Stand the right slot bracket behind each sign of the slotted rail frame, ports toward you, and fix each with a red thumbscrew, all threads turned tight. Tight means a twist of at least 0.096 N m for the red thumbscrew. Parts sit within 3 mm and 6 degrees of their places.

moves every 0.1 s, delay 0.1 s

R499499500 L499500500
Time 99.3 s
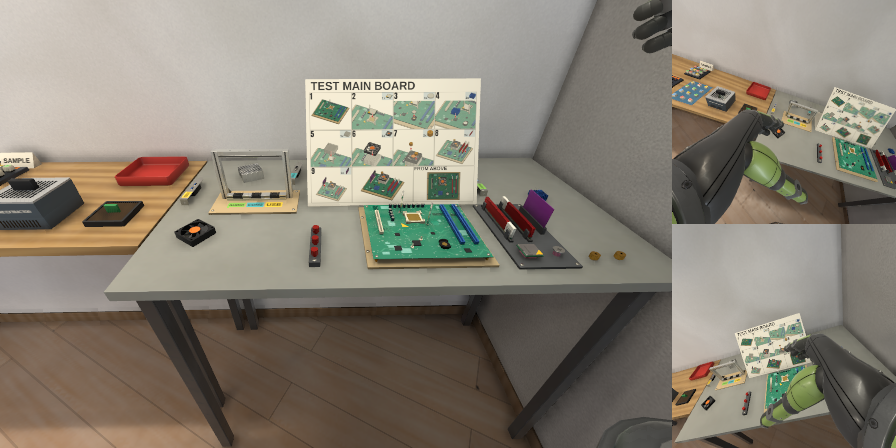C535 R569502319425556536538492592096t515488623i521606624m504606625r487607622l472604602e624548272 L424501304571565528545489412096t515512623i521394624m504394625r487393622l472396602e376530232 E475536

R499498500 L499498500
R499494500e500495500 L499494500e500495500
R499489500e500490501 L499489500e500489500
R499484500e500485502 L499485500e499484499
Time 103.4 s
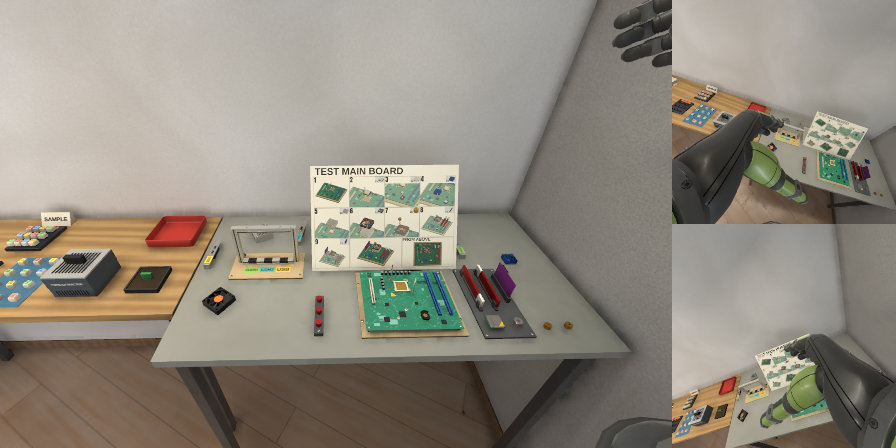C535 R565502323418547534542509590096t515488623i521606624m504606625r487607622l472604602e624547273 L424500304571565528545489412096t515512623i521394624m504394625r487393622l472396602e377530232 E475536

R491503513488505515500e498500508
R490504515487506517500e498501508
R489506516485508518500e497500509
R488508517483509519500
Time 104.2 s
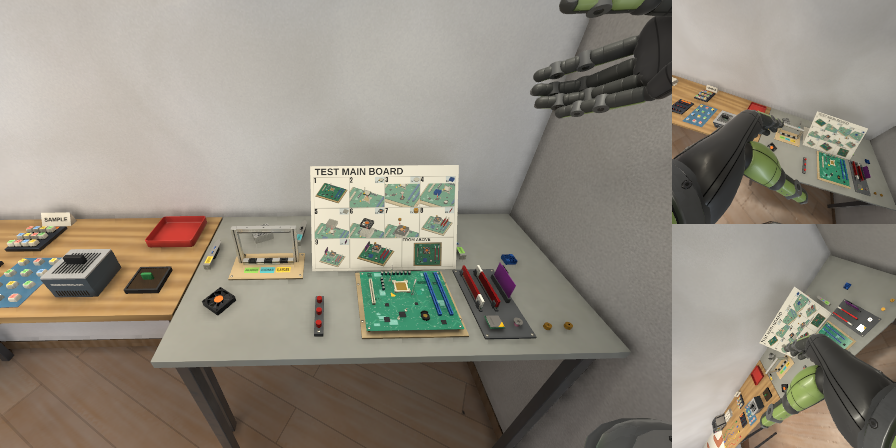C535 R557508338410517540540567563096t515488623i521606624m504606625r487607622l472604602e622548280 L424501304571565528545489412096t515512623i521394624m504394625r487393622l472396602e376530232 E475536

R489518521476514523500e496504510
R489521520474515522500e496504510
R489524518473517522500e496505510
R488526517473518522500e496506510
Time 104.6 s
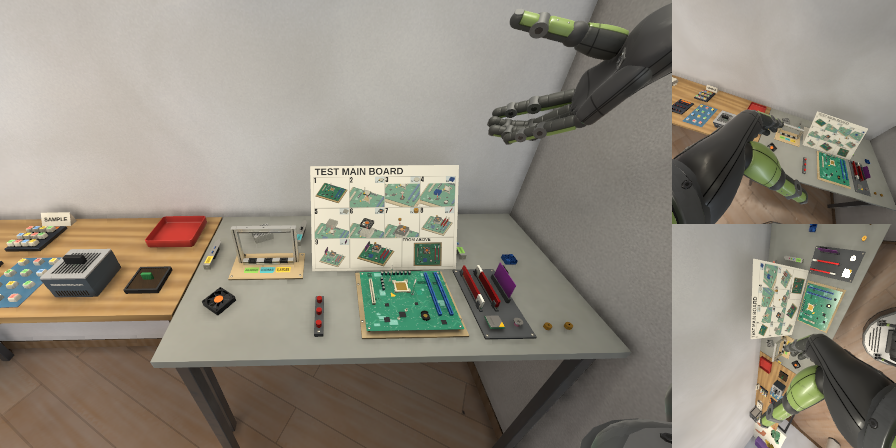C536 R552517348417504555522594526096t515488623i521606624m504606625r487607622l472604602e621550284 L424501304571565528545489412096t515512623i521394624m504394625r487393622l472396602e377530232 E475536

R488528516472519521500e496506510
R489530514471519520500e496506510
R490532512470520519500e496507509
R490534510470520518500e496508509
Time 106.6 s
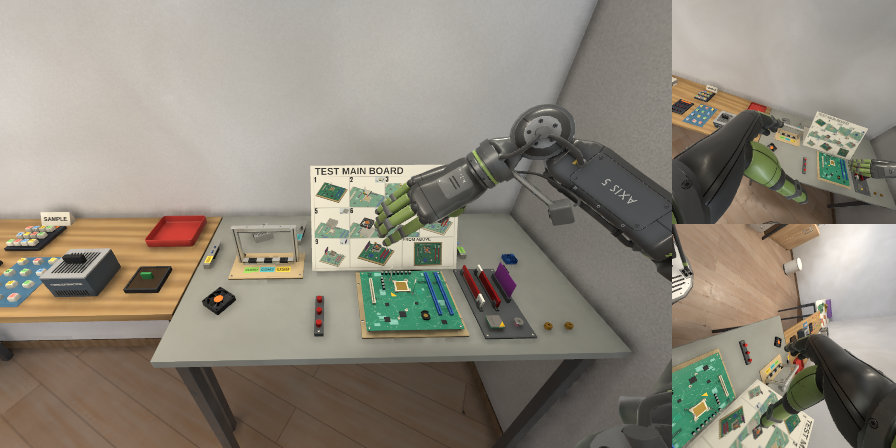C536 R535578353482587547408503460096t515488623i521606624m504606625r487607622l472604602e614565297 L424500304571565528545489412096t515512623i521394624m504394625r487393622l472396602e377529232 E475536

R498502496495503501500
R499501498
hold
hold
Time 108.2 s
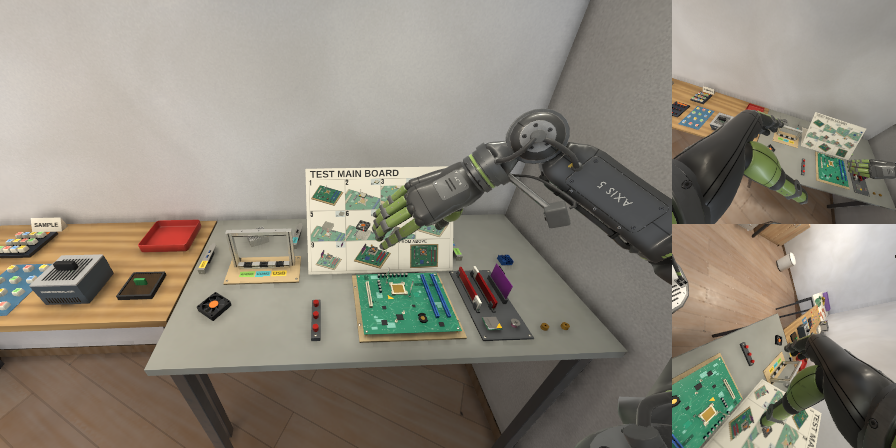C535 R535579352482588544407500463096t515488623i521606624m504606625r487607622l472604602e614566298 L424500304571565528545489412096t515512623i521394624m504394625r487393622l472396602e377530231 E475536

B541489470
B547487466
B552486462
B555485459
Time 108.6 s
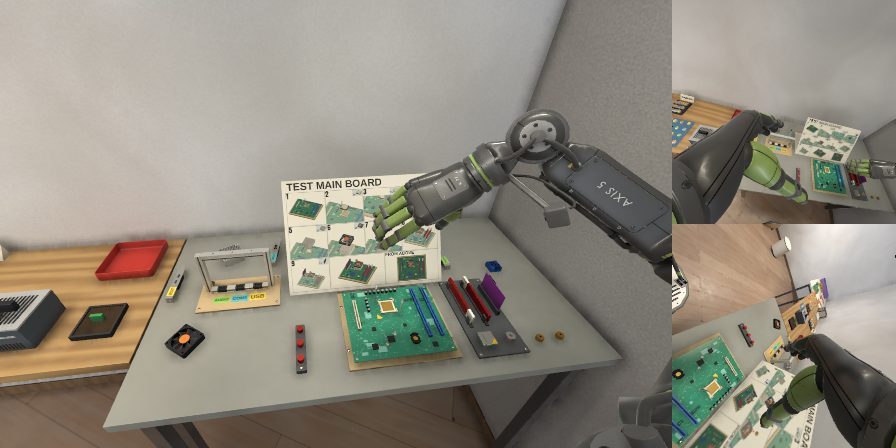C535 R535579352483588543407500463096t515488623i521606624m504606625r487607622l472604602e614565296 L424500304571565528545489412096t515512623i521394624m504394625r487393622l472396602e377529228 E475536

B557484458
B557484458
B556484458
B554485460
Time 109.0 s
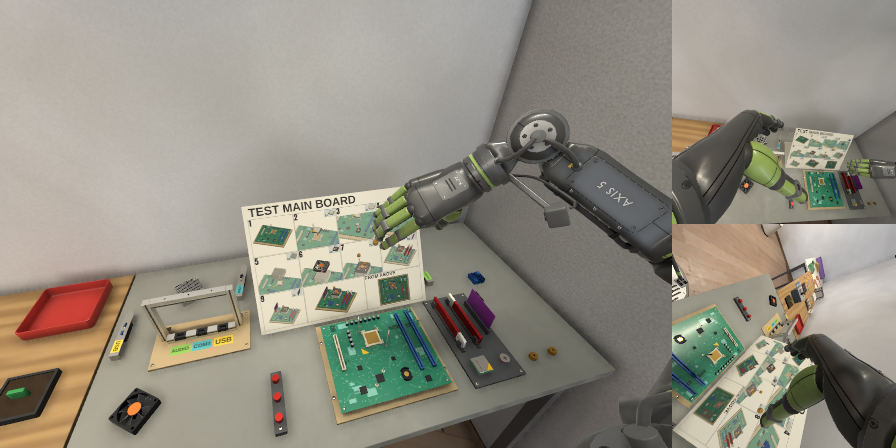C536 R535579352483588543407500463096t515488623i521606624m504606625r487607622l472604602e614565295 L424501304571565528545488412096t515512623i521394624m504394625r487393622l472396602e378529227 E475536

B551486463
B546488466
B539490470
B532492476
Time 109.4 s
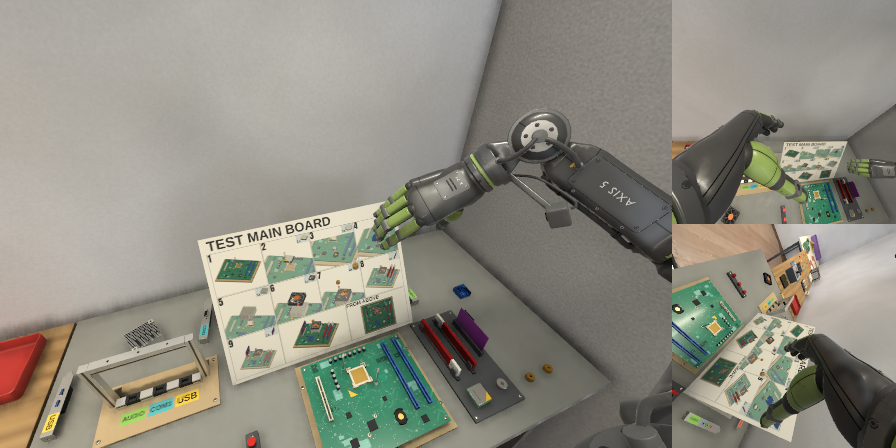C536 R535579351483588543407500463096t515488623i521606624m504606625r487607622l472604602e614565295 L424500303571565528545488412096t515512623i521394624m504394625r487393622l472396602e377529227 E475536

B524494483
B516496489
hold
hold
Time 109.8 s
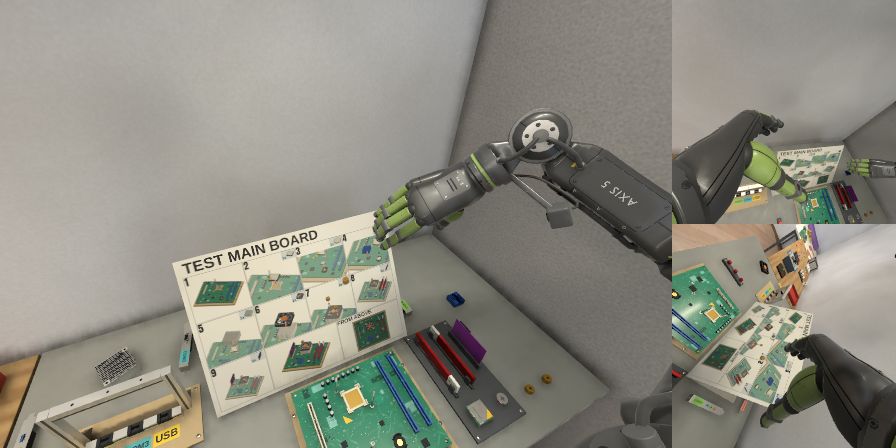C536 R535579351482588543407500463096t515488623i521606624m504606625r487607622l472604602e615564295 L424500303571565528545488412096t515512623i521394624m504394625r487393622l472396602e377529229 E475536

hold
hold
hold
hold
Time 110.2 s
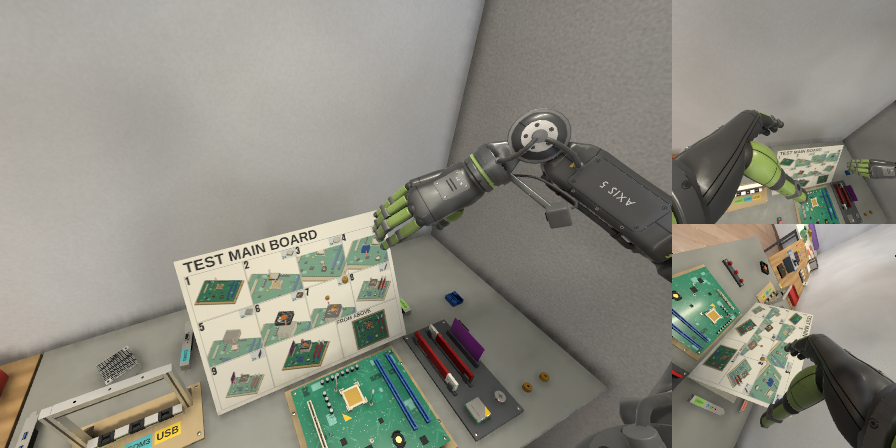C535 R535579352483588543407500463096t515488623i521606624m504606625r487607622l472604602e614565298 L424500304571565528545489412096t515512623i521394624m504394625r487393622l472396602e377529232 E475536

hold
hold
hold
hold
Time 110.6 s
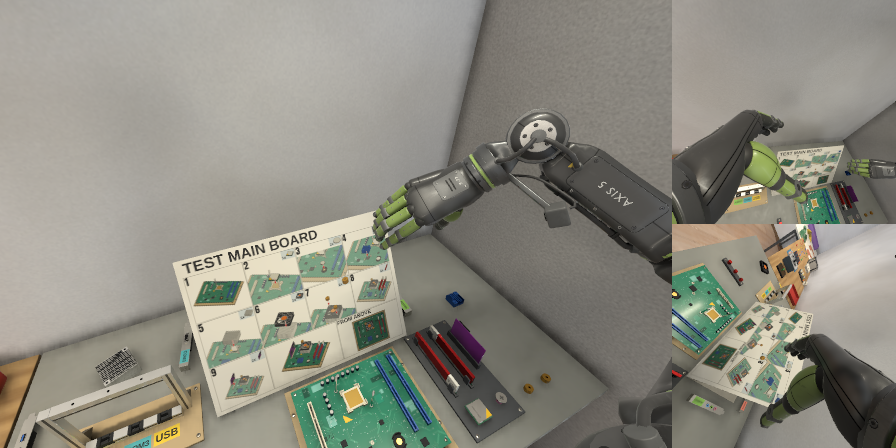C536 R535579352483588543407500463096t515488623i521606624m504606625r487607622l472604602e614565297 L424500304571565528545488412096t515512623i521394624m504394625r487393622l472396602e377529232 E475536

E501501
E517514
E544536
E573560
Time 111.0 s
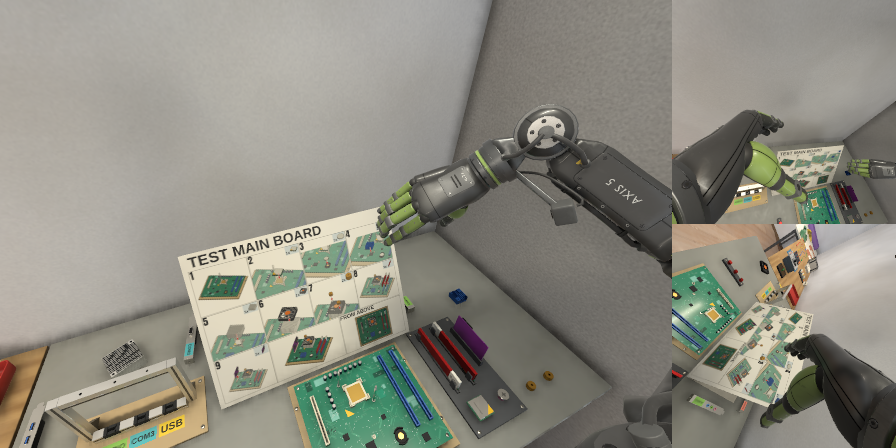C537 R539579351484588544406500466096t515488623i521606624m504606625r487607622l472604602e616565293 L427500307572565526542489410096t515512623i521394624m504394625r487393622l472396602e377529236 E477537

E588573
E582567
E555545
hold
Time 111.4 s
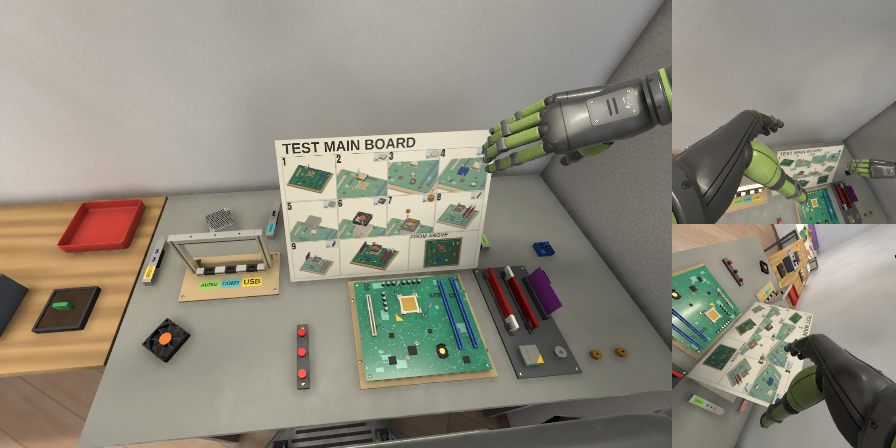C553 R578573334500588547400500499096t515488623i521606624m504606625r487607622l472604602e632559254 L457494330576565500510489401096t515512623i521394624m504394625r487393622l472396602e387523280 E496553

hold
hold
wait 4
Ri499500500m500493500r500499500
Ri497500500m500467494r500480501l501492504
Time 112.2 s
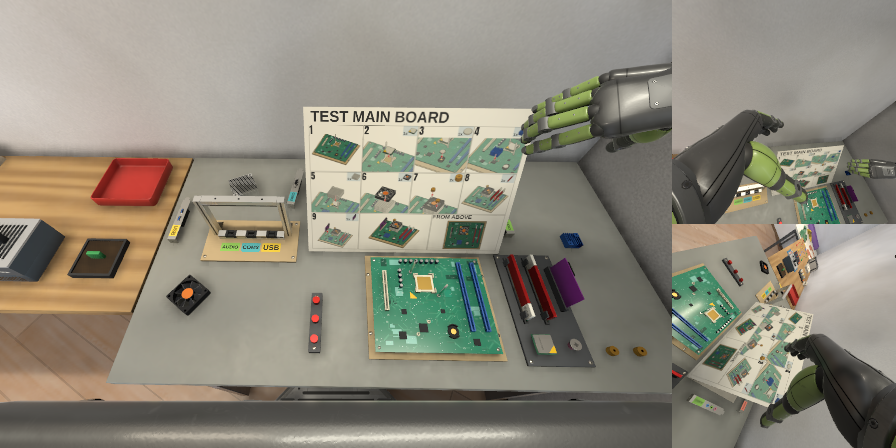C556 R584572329503588547400500506096t515488623i521606624m504606625r487607622l472604602e633558246 L464493333576565495503489401096t515512623i521394624m504394625r487393622l472396602e390522288 E500556

Ri495500500m501444473r501448487l503463506
Ri495500500m502449457r502437457l507439486
Rm501471460r502457447l506446460
Rr502485460l505472455
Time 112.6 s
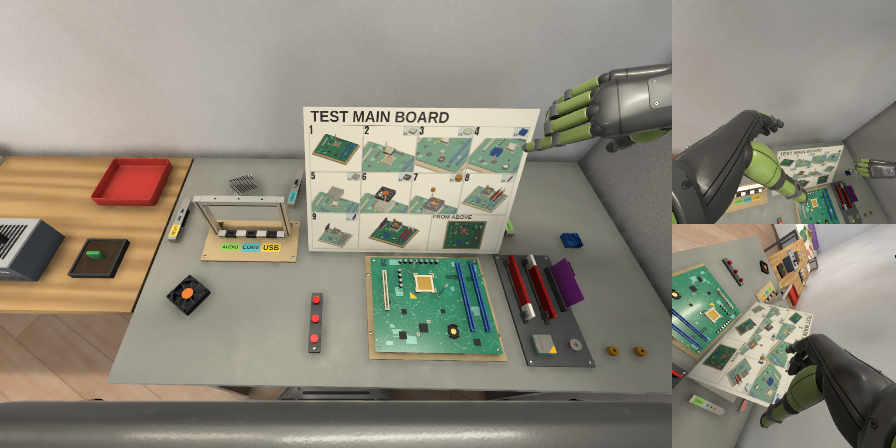C556 R584572329503588547400500506076t515488623i517605624m505552601r488555608l474566608e633558246 L464493333576565495503489401096t515512623i521394624m504394625r487393622l472396602e390522288 E500556

Rr501499486l501496473
Rm501500494r500500498l500500491
Rr500500498
Rl500500498
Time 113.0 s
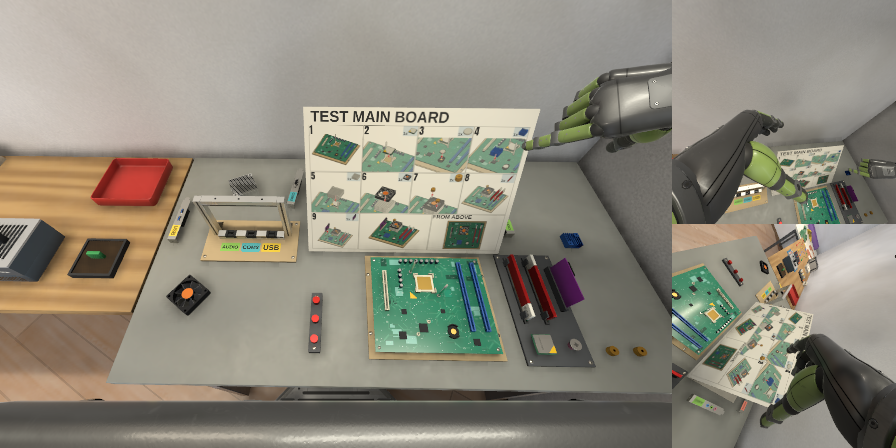C556 R584572329503588547400500506072t515488623i515605624m506543577r490540569l479539563e633558246 L464493333576565495503489401096t515512623i521394624m504394625r487393622l472396602e390522288 E500556

hold
Rr500500498l500500498
Rl500500498
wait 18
R503502501499500500500t500506502i500488502
R509506504498500501500t500512502i500483502
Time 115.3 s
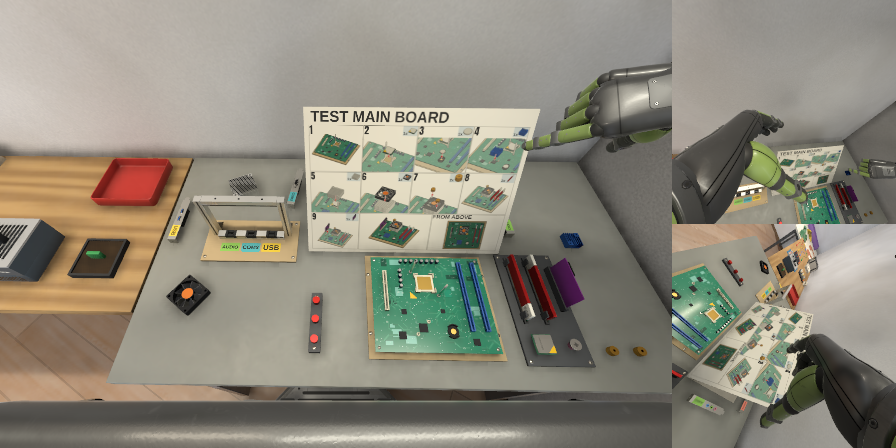C556 R584572329503588547400500506072t515488623i515605624m507544574r490540566l478539560e633558246 L464493333576565495503489401096t515512623i521394624m504394625r487393622l472396602e390522288 E500556

R517514508496500501500t500511501i500484501
R525521512495499501500t500511500i500489500
R531527515493499502500t500509500i500489500
R535531517492499502500t500510500i500488500
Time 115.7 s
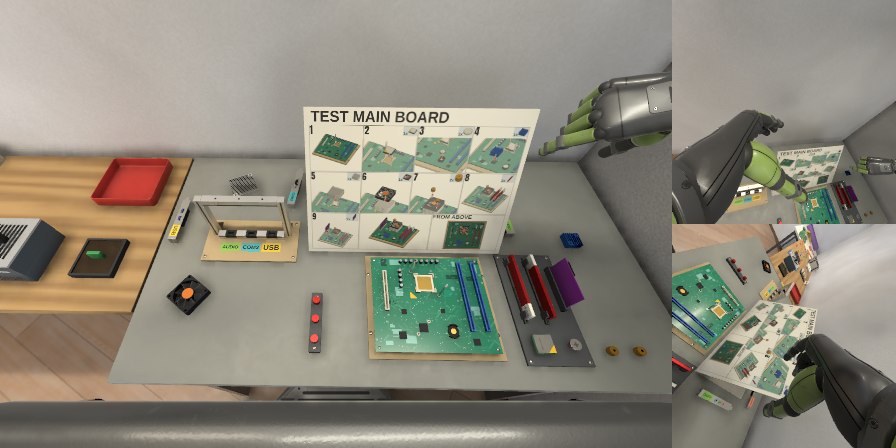C556 R591578333501591542400499505050t515500625i515587626m507544574r490540566l478539560e632561248 L464493333576565495504489401096t515512623i521394624m504394625r487393622l472396602e390522288 E500556

R534534518492499501500t500511500i500489500
R533535519493500501500t500509500i500495500
R528537520493500501500t500509500i500494500
R523540521493499501500t500509500
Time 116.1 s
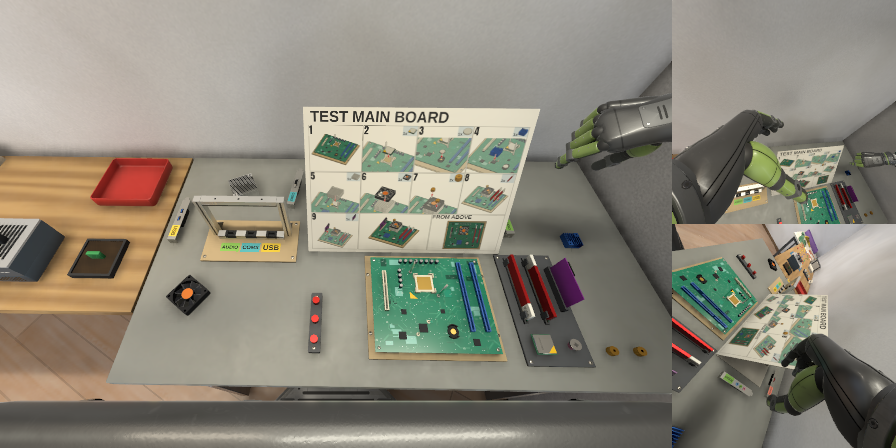C556 R606593340497595531400496504032t515513625i515574626m507544574r490540566l478539560e628569257 L464493333576565495504489401096t515512623i521394624m504394625r487393622l472396602e390522288 E500556

R515542522493499501500t500501500i500498500
R508543522493500501500t500508499i501490498m500500499r500501499l501500499
R499541519493500501500t500504500i500499500m499500500r500501500
R492536516494500501500t500509498i500493498
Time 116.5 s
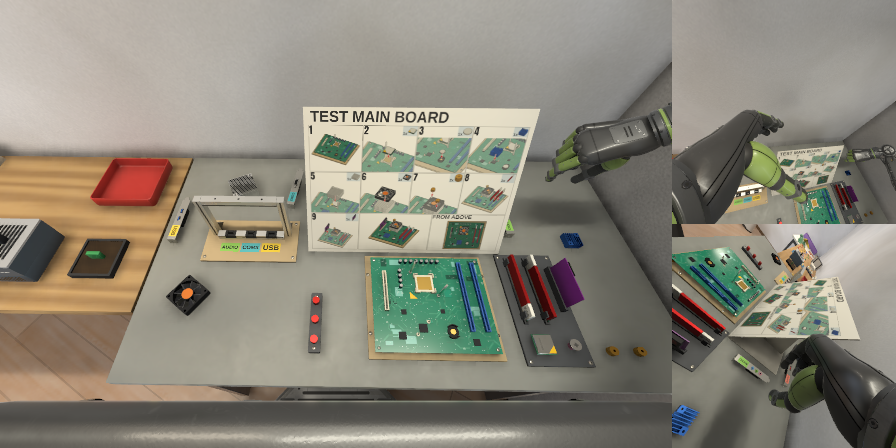C556 R614612349494598520400493504023t515519625i515569625m507544574r490540566l479539560e620574272 L464493333576565495504489401096t515512623i521394624m504394625r487393622l472396602e390522287 E500556

R488528512495500500500t500501500i499504501m500500501r500500501
R486521508496500500500
R487514504497500500500 L499499498
R490508501498500500500i500502500
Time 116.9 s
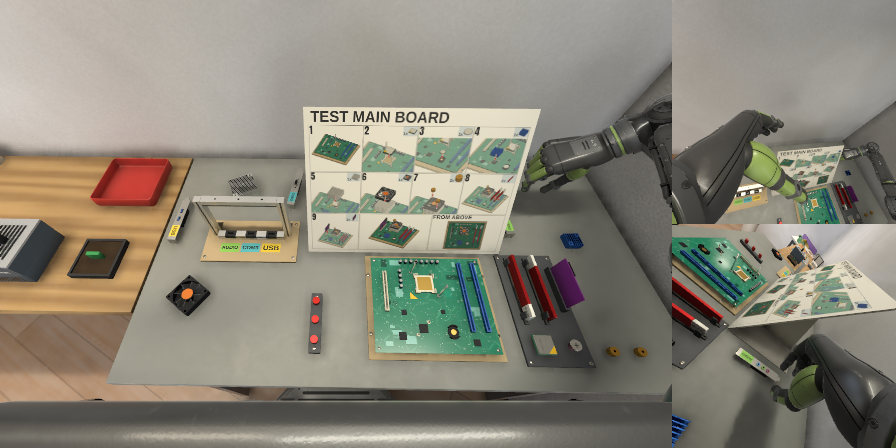C556 R609626355492599511400491504018t515524624i515569626m506544574r490540566l479539559e611577284 L464493333576565495504489401096t515512623i521394624m504394625r487393622l472396602e390522287 E500556

R494503499498500500500
R497500499
R498499499
hold
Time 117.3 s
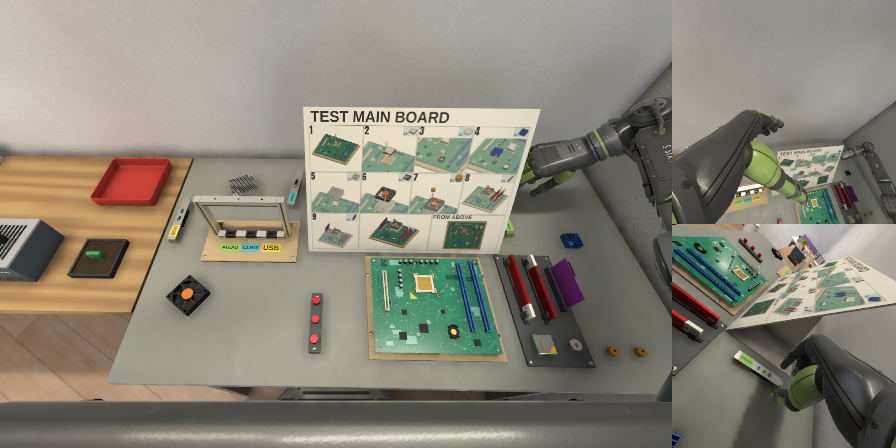C556 R607628355492599509400491504019t515524624i515570625m506544574r490540566l479539559e610577285 L464493333576565495504489401096t515512623i521394624m504394625r487393622l472396602e390522287 E500556

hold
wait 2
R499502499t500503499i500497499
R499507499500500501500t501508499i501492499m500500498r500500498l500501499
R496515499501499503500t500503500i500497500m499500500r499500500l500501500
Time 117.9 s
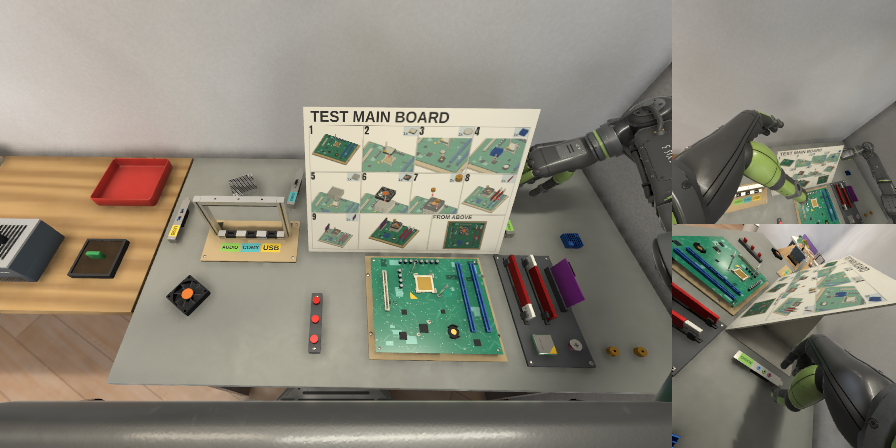C556 R607629355492599509400491504016t515525624i515569625m507544574r490540566l479539559e609577285 L464493333576565495503489401096t515512623i521394624m504394625r487393622l472396602e390522287 E500556

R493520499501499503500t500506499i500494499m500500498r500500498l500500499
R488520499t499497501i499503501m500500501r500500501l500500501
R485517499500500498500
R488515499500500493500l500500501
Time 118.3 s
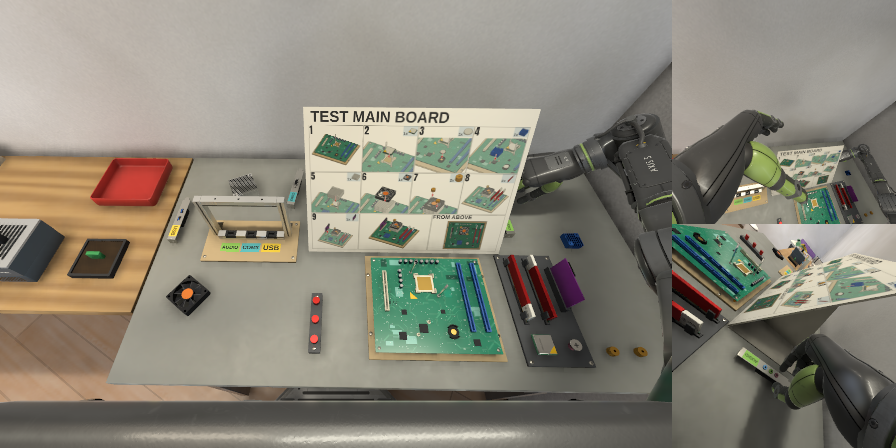C556 R603638355489599509401488503011t515529624i515566625m506544573r490540565l479539559e607581285 L464493333576565495504489401096t515512623i521394624m504394625r487393622l472396602e390522287 E500556

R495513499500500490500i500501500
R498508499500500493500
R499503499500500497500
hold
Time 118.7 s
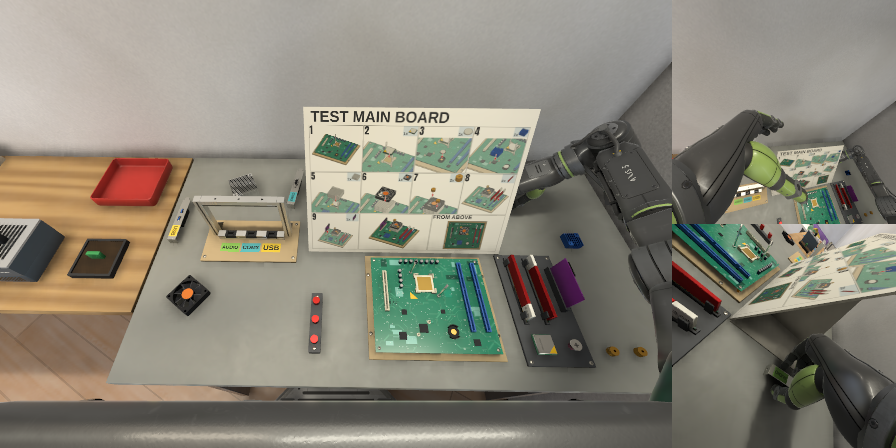C556 R601643355499600509400499503015t515526625i515568626m506544574r490540566l479539559e608583284 L464493333576565495503489401096t515512623i521394624m504394625r487393622l472396602e390522287 E500556

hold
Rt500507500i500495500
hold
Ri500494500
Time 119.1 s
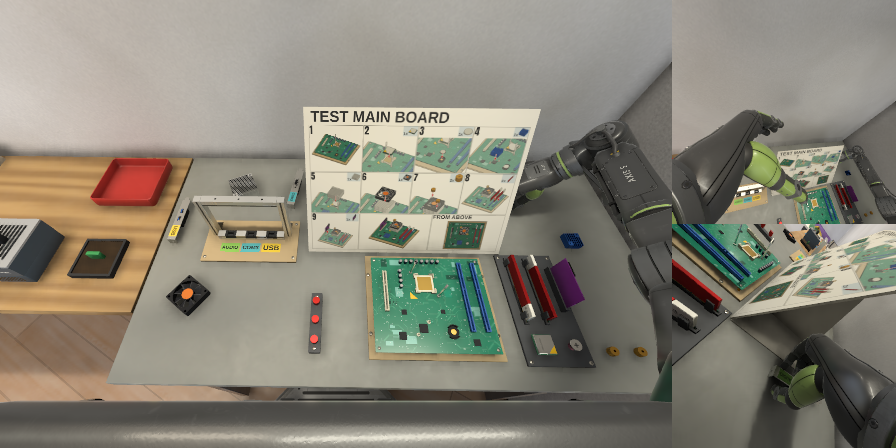C556 R601643355499600509400499503014t515527625i515567626m506544574r490540566l479539559e607583284 L464493333576565495503489401096t515512623i521394624m504394625r487393622l472396602e390522287 E500556

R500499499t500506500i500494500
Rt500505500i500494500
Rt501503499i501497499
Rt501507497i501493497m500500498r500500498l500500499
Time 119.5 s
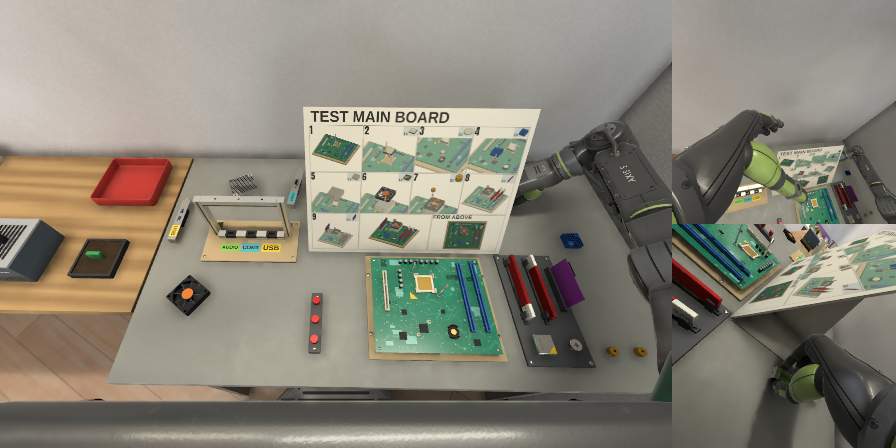C556 R601643355499600509400499503002t515535625i515560626m506544574r490540566l479539559e607583284 L464493333576565495503489401096t515512623i521394624m504394625r487393622l472396602e390522287 E500556

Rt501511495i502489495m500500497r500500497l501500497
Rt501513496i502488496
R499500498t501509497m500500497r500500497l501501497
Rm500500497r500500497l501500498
